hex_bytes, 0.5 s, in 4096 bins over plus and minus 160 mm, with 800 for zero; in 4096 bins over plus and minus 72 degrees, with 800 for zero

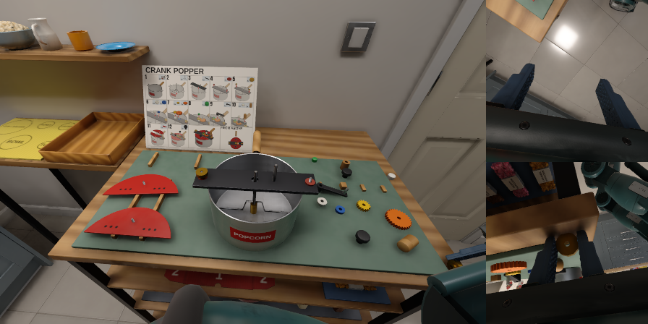R 472 457 184, -70 71 3, -5 -1 -100, 26. L -427 281 160, 1 100 0, 31 0 -95, 78. Base. Head -13 41. Camera 1313, 0 65 76, 100 0 0

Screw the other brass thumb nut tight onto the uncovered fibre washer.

6D87CD75384281D6CFFFE8008008008008008004B1800800800800800
